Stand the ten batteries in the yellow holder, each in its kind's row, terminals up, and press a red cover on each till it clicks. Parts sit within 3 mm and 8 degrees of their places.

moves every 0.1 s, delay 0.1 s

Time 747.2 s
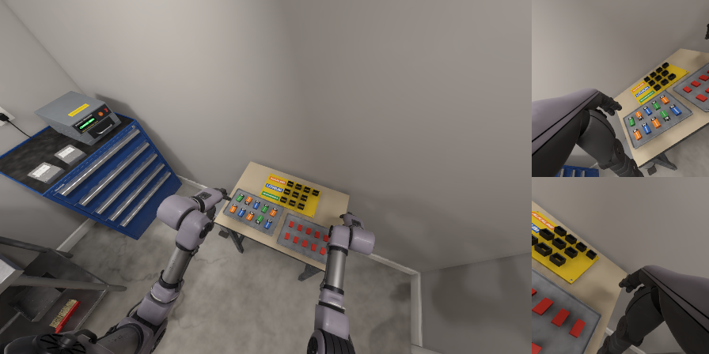C556 R583703318500600500540500592096t515488623i526605624m505606625r484606622l460602603e537647224 L456662323500600500460500408096t515512623i526395624m505394625r484394622l460398603e421655236 E523556

hold
Rm500498500
Rm500481499r501490501l500498501
Rm500456485r504458494l505476507
Rm500445462r505437467l511447495
Ri500499500m500458456r504449447l512440467
Rm500482469r501477457l507461453
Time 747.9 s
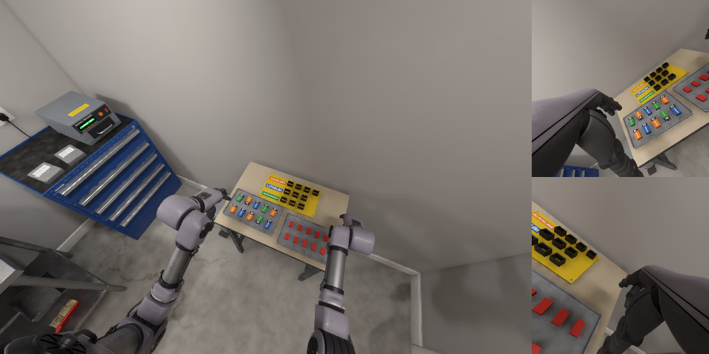C556 R583703318500600500540500592076t515488623i526605624m505553600r489551603l469561606e537647224 L456662323500600500460500408096t515512623i526395624m505394625r484394622l460398603e421655236 E523556

Rr500496479l502489465
Ri500501500m500499494r500499493l499501485
Rm500500495r500500495l500501494
R502500500
R509498498r500501498
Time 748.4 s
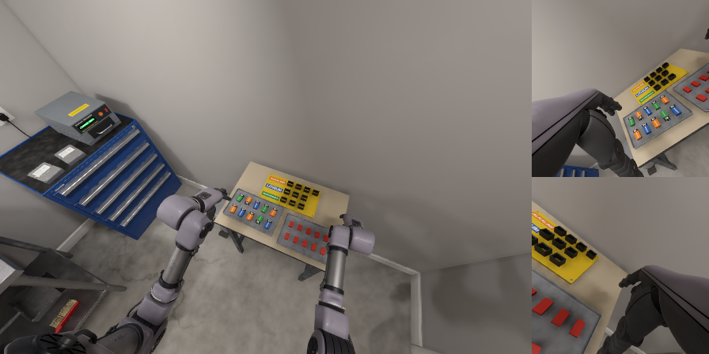C556 R583703318500600500540500592072t515488623i526605624m505544575r489540567l473538561e537647224 L456662323500600500460500408096t515512623i526395624m505394625r484394622l460398603e421655236 E523556

R520494495500500501500
R532489492500500502500
R544483490500500502500
R553476488500499503500
R557468486501497503500
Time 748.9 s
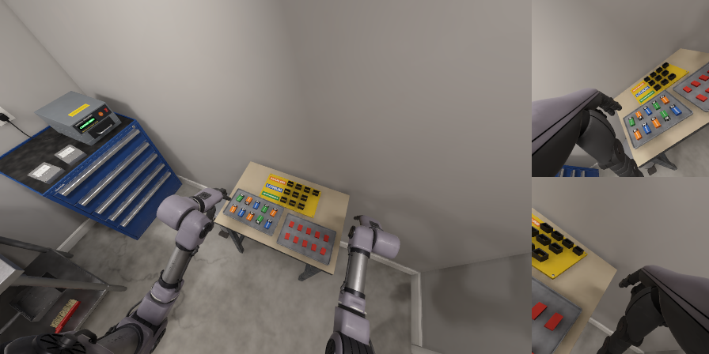C556 R599697314497600500539501592072t515488623i526605625m505544574r489540566l473537560e547647223 L456662323500600500460500408096t515512623i526395624m505394625r484394622l460398603e421655236 E523556

R560459483501495503500
R558450480502492502500
R554443479503490502500
R549438476502488501500
R541435474502486501500
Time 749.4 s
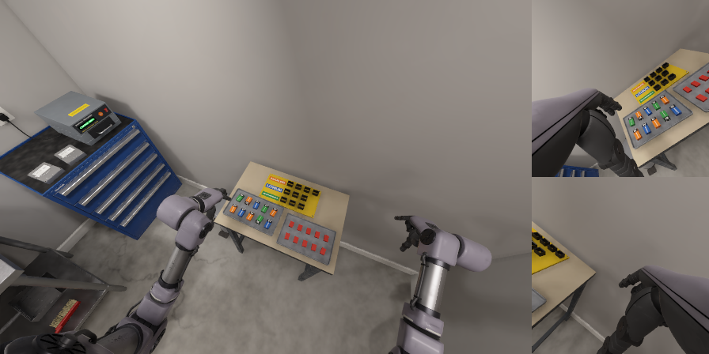C556 R629671303493600503527499596072t515488623i526605625m505544574r489540566l473537560e577641216 L456663323500600500460500408096t515512623i526395624m505394625r484394622l460398603e420655236 E523556

R532435473502485500500
R523441473501486499500
R516446473500486499500
R511456476500488499500
R507465480500490499500
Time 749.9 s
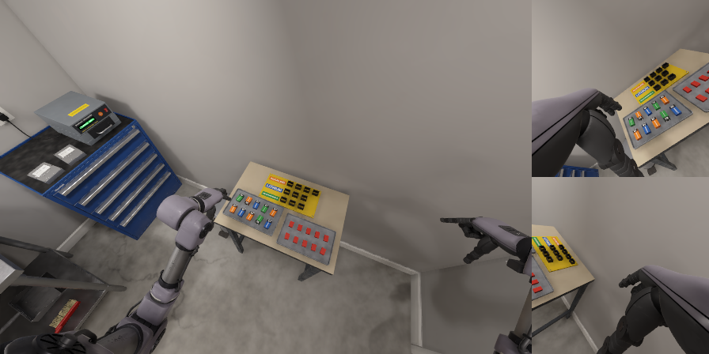C556 R643639289495600503500497600072t515488623i526605625m505544574r489540566l473537560e602626205 L456663323500600500460500408096t515512623i526395624m505394625r484394622l460398603e420655236 E523556

R503478487500493499500
R501488494
R500496498500499500500
hold
hold
hold
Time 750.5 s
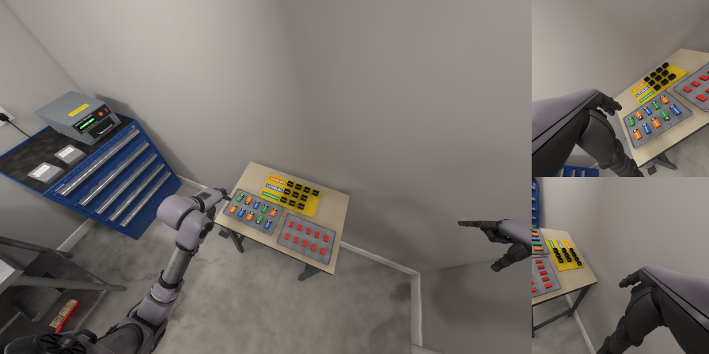C556 R645630284496600503491497600072t515488623i526605625m505544574r489540566l473537560e608619200 L456662323500600500460500408096t515512623i526395624m505394625r484394622l460398603e421655236 E523556

B499501504
B498504513
B496507525
B494510536
B492513547
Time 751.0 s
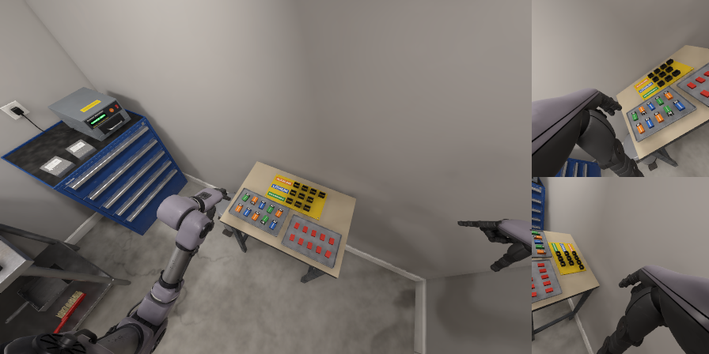C556 R645630284496600503491497600072t515488623i526605625m505544574r489540566l473537560e609619199 L456662323500600500460500408096t515512623i526395624m505394625r484394622l460398603e422655236 E523556

B490515556
B489517563
B487519570
B486520575
B486521578
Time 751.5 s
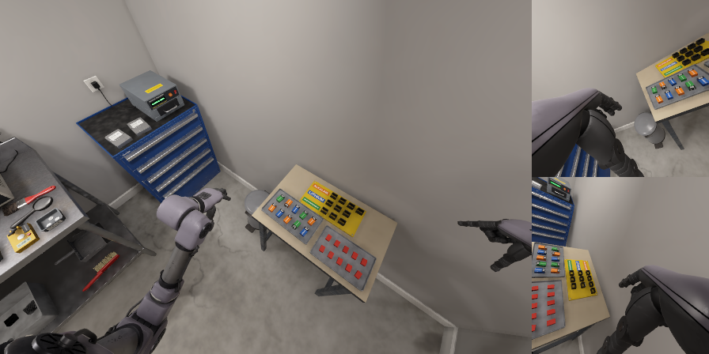C556 R645630284496600503491497600072t515488623i526605625m505544574r489540566l473537560e610619197 L456662323500600500460500408096t515512623i526395624m505394625r484394622l460398603e423655237 E523556

B486521578
B486520576
B487520573
B488518567
B489516561
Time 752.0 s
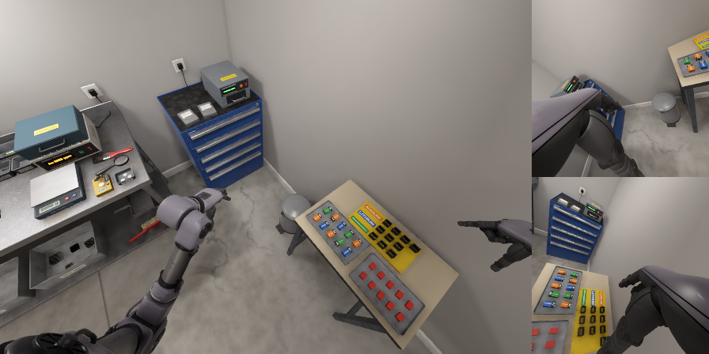C556 R645630284496600502491497600072t515488623i526605625m505544574r489540566l473537560e610619198 L456662323500600500460500408096t515512623i526395624m505394625r484394622l460398603e423655237 E523556

B491514553
B493512543
B495509533
B496506520
B498502508
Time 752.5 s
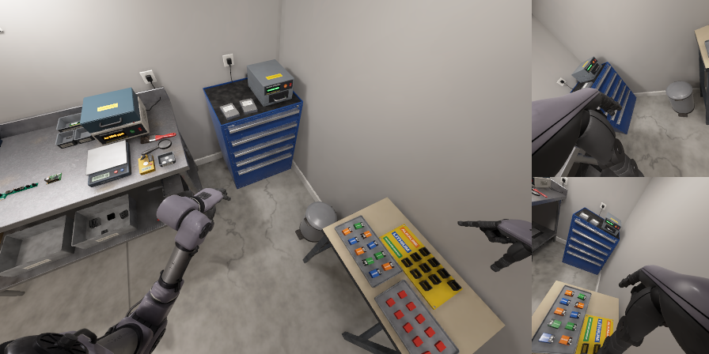C556 R645630284496600502491497600072t515488623i526605625m505544574r489540566l473537560e608619201 L456662323500600500460500408096t515512623i526395624m505394625r484394622l460398603e420655235 E523556

hold
hold
hold
hold
hold
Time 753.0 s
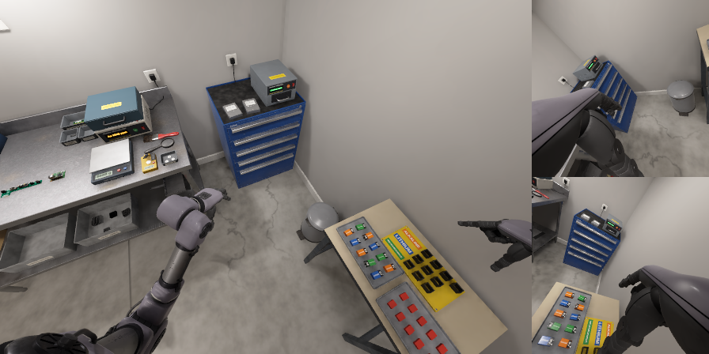C556 R645630284496600503491497600072t515488623i526605625m505544574r489540566l473537560e608619201 L456662323500600500460500408096t515512623i526395624m505394625r484394622l460398603e421655236 E523556

hold
R500502500 L500502500
R500505500e500505500 L500505500e500505500
R500510500e500510500 L500510500e500511501
R500514500e500515501 L500513500e500515501
R500516500e500517500 L500516500e500517501
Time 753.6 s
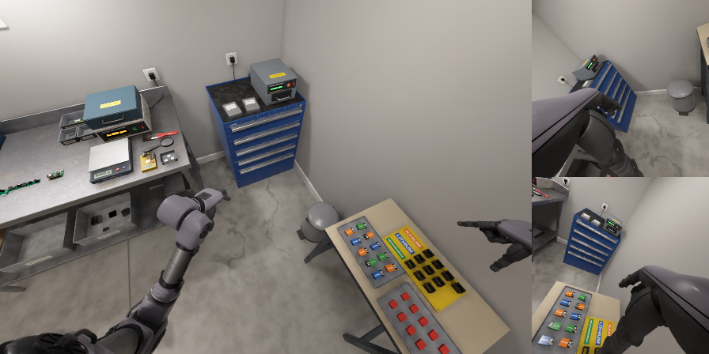C556 R645631284496600503491497600072t515488623i526605625m505544574r489540566l473537560e608618200 L456663323500600500460500408096t515512623i526395624m505394625r484394622l460398603e421654235 E523556

R500520500e500520500 L500521500e500520499
R500524500e499522499 L500524500e500521498
R500525500e499522499 L500525500e500520497
R500522500e499521499 L500522500e500520498
R500520500e500520500 L500520500e500520500
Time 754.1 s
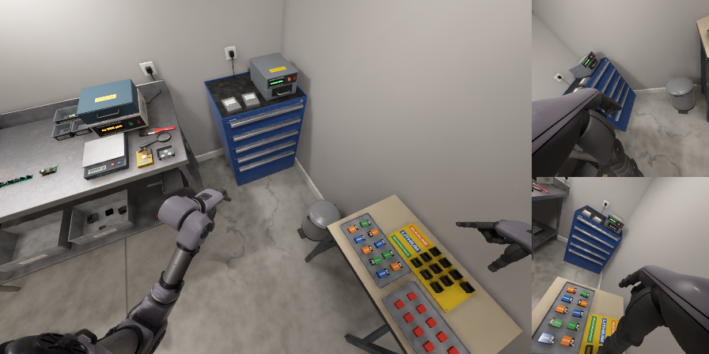C556 R645632284496600503491497600072t515488623i526605625m505544574r489540566l473537560e608620200 L456664323500600500460500408096t515512623i526395624m505394625r484394622l460398603e421655234 E523556

R500519500e500520500 L500519500e500520500
R500520500e500520500 L500520500e500520500
R500521500e500520500 L500520500e500520500
R500520500e500520500 L500520500e500520500
R500518500e500520500 L500519500e500520501
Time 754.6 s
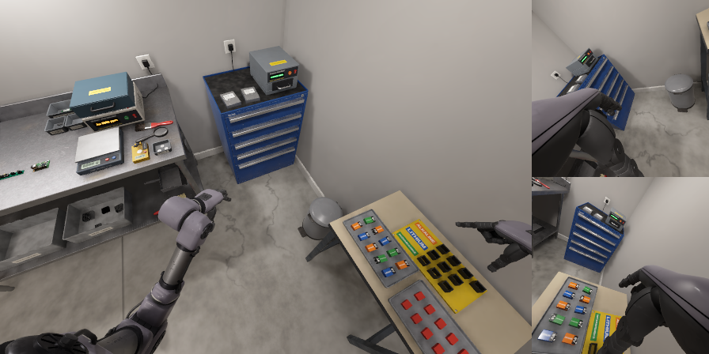C556 R645632284496600503491497600072t515488623i526605625m505544574r489540566l473537560e608618200 L456664323500600500460500408096t515512623i526395624m505394625r484394622l460398603e421654234 E523556

R500519500e500520500 L500520500e500520500
R500520500e500520500 L500519500e500520500
R500520500e500520500 L500519500e500520501
R500521500e500521500 L500521500e500520500
R500520500e500520500 L500521500e500520500
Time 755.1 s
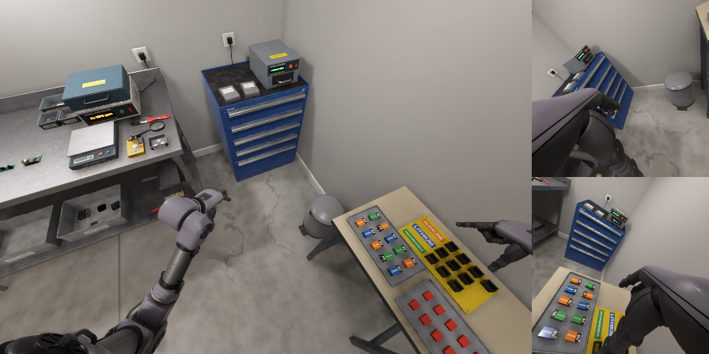C556 R645632284496600503491497600072t515488623i526605625m505544574r489540566l473537560e608618200 L456664323500600500460500408096t515512623i526395624m505394625r484394622l460398603e421654235 E523556

R500519500e500520500 L500519500e500520501
R500520500e500520500 L500520500e500520500
R500520500e500520500 L500519500e500520500
R500520500e500520500 L500520500e500520500
R500519500e500520500 L500519500e500520501
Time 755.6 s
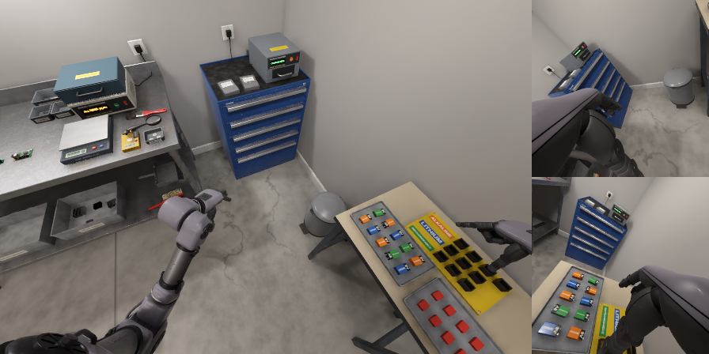C556 R645632284496600503491497600072t515488623i526605625m505544574r489540566l473537560e608618200 L456664323500600500460500408096t515512623i526395624m505394625r484394622l460398603e421654234 E523556

R500519500e500520500 L500519500e500520500
R500520500e500521500 L500520500e500521500
R500522500e500521500 L500522500e500521500
R500521500e500521500 L500522500e500521500
R500521500e500521500 L500521500e500521500
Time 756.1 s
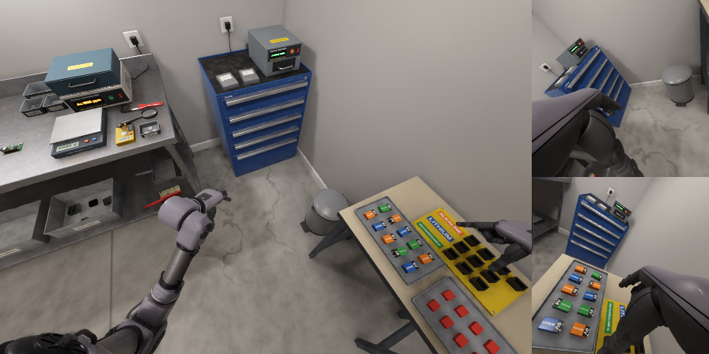C556 R645632284496600503491497600072t515488623i526605625m505544574r489540566l473537560e608618200 L456664323500600500460500408096t515512623i526395624m505394625r484394622l460398603e421654235 E523556

R500521500e500521500 L500521500e500521500
R500520500e500520500 L500519500e500520501
R500520500e500520500 L500519500e500520500
R500519500e500520500 L500519500e500520501
R500515500e501518501 L500516500e500520503
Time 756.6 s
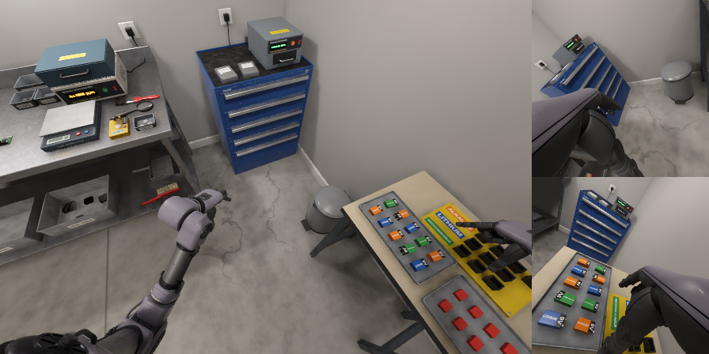C556 R645632284496600503491497600072t515488623i526605625m505544574r489540566l473537560e608618200 L456664323500600500460500408096t515512623i526395624m505394625r484394622l460398603e421654235 E523556

R500510500e501514502 L500511500e500517504
R500507500e501509501 L500507500e500510502
hold
hold
hold
hold
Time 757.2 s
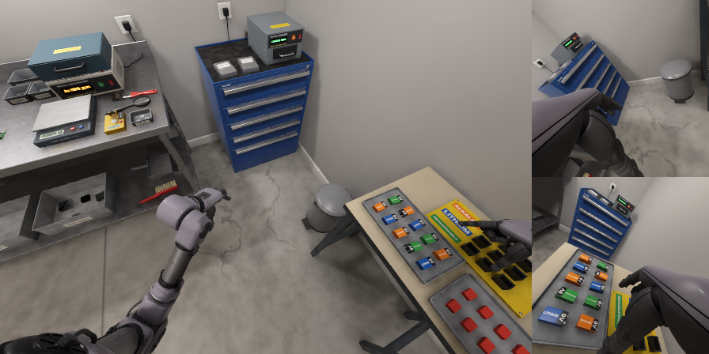C556 R645630284496600503491497600072t515488623i526605625m505544574r489540566l473537560e608619201 L456662323500600500460500408096t515512623i526395624m505394625r484394622l460398603e421655236 E523556

hold
E494499
E475495
E444490
E410484
E382479
E362476
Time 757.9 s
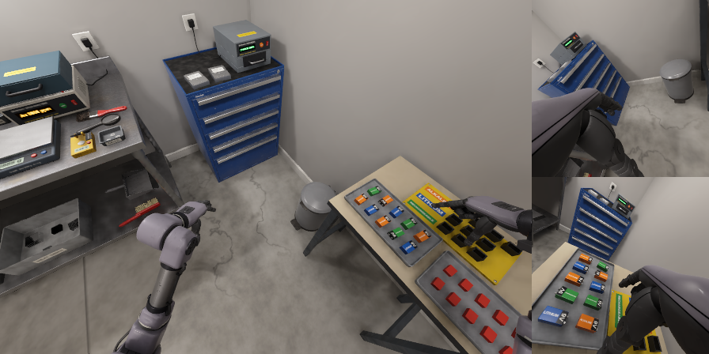C554 R633631310496600502472497596072t515488623i526605625m505544574r489540566l473537560e613619222 L439663312500600500479500402096t515512623i526395624m505394625r484394622l460398603e422655220 E512554

E355474
E361475
E379478
E408484
E444490
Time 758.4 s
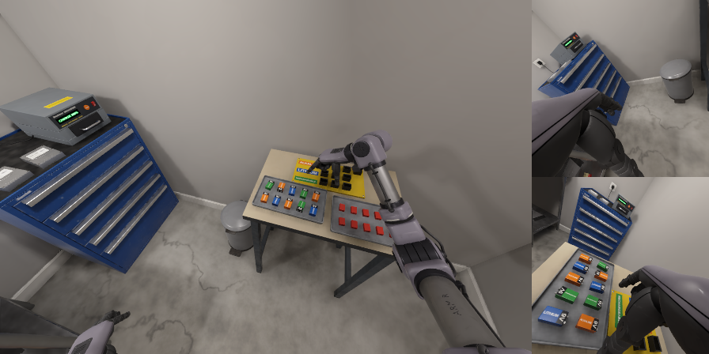C546 R546633378496600498415497552072t515488623i526605625m505544574r489540566l473537560e592622299 L402665249500600500550500413096t515512623i526395624m505394625r484394622l460398603e451658169 E470547

hold
hold
hold
hold
hold
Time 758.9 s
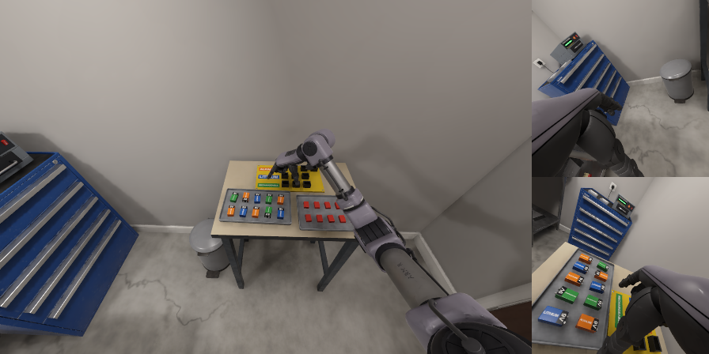C544 R517634384496600497406497535072t515488623i526605625m505544574r489540566l473537560e577622315 L401666230500600500566500425096t515512623i526395624m505394625r484394622l460398603e465658161 E459545

hold
R500500500501500500500t500501500i500498500
R500503500502500500500t500504501i500495501
R500513500503499499500t500508501i499493501
R499524499504499499500t500510501i499491501
R499533499504499499500t500511500i499490500
R499537499504499499500t500511500i499489500
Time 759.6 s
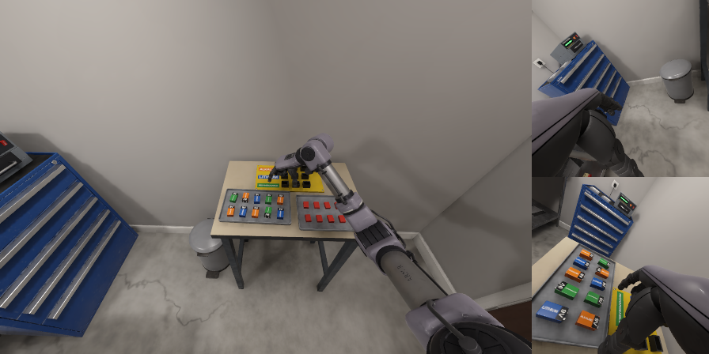C544 R517639384497600502406496534060t515496624i525597626m505544574r489540566l473537560e578625313 L401666230500600500566500425096t515512623i526395624m505394625r484394622l460398603e465658161 E459545

R500531500503500500500t500511500i499490500
R500521500502500500500t500511500i499490500
R500511500t500511500i499489500
R500504500501500500500t500511500i499489500
Rt500505500i500495500r500500499
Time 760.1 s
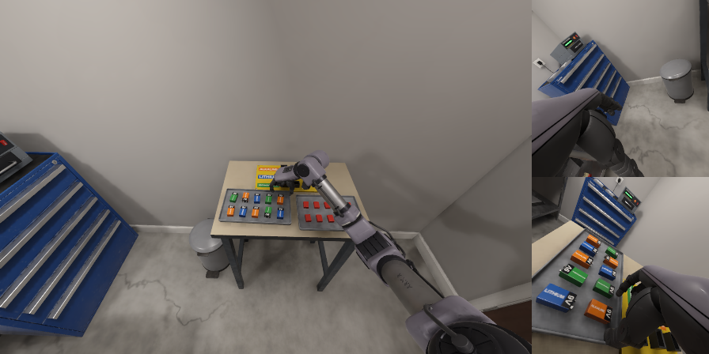C544 R517653384497600506406496533035t515512624i524580626m505544574r489540566l473537560e578631308 L401666230500600500566500425096t515512623i526395624m505394625r484394622l460398603e465658161 E459545

Rt501517497i499483496m500500497r500500497l500500498
Rt500497500i500498500m500499500r500499500l500500499
Rt500498500i500499500m500500501r500500501l500500501
Rt499497501l500500501
Rt500510499i499491498m500500499r500501500
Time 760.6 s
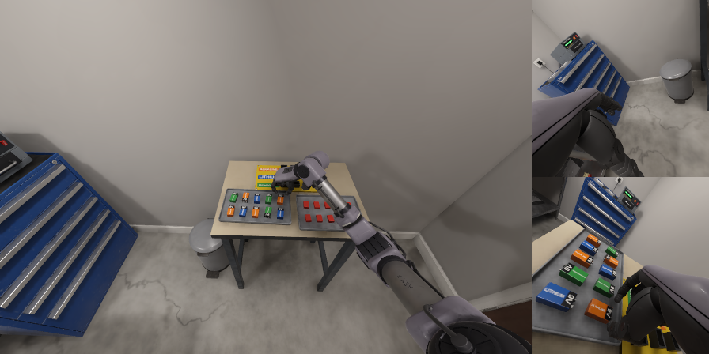C544 R517653384497600507406495533022t515520624i523570625m505543574r489540565l473537559e579631308 L401666230500600500566500425096t515512623i526395624m505394625r484394622l460398603e465658161 E459545

Rt501525494i498477493m500500497r500500497l500500498
Rt500500501i500502501m500499500r500499500l500501500
Rt500493502m500500501r500500501l500500501
Rr500500502l500500501
hold
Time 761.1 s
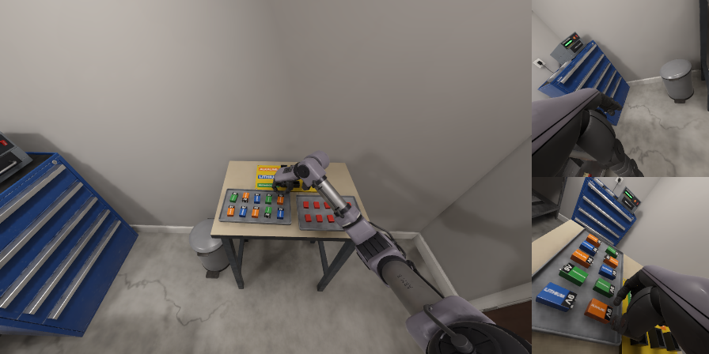C544 R517653384497600507406495533012t515528624i522566625m505543574r489540565l473538559e579631308 L401666230500600500566500425096t515512623i526395624m505394625r484394622l460398603e465658161 E459545

Ri500501500
hold
R500504500
R500509500
R500513499
R500513499
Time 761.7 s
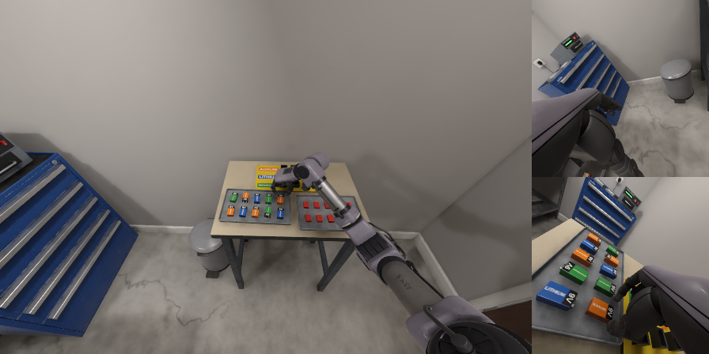C544 R517655384497600507406495533019t515523625i523570626m505543574r489540566l473538560e579632307 L401666230500600500566500425096t515512623i526395624m505394625r484394622l460398603e465658161 E459545

R500509500
R500505501t500503500i500498500
Rt500506500i500495500
Rt500506500i500495500
Rt500506500i500494500
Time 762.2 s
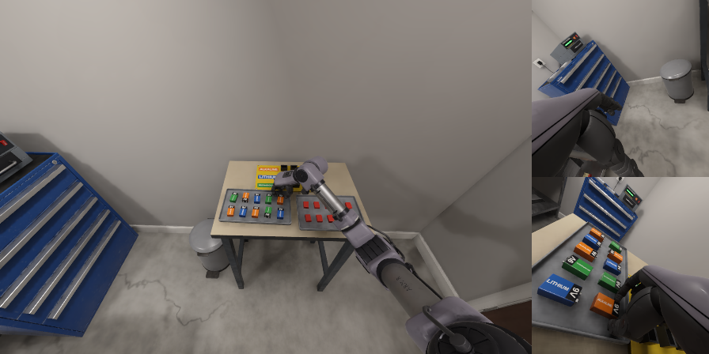C544 R517659384498600507406495533016t515525625i522568626m505543574r489540566l473538560e578633306 L401666230500600500566500425096t515512623i526395624m505394625r484394622l460398603e465658161 E459545

Rt500501500i500499500
Rt500502499i500498499r500500499l500500499
R500499499m500500499
R499492498
R499485497r500500499l500500499
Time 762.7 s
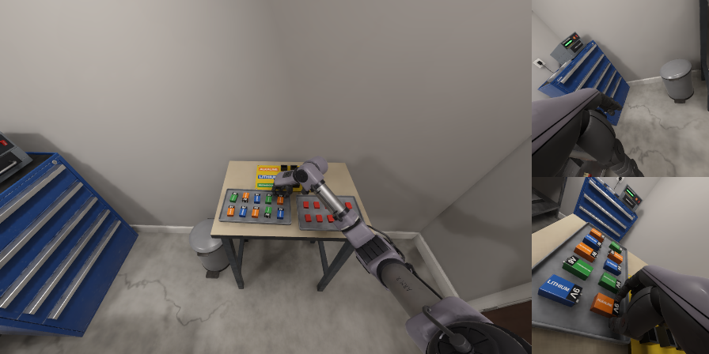C544 R517658384498600507406495533012t515528624i522566625m505543574r489540565l473538559e578633306 L401666230500600500566500425096t515512623i526395624m505394625r484394622l460398603e465658161 E459545

R499482496503500499500m500500499
R499483493507500498500
R499489490515500497500
R498496488522500496500
R498500487526500496500
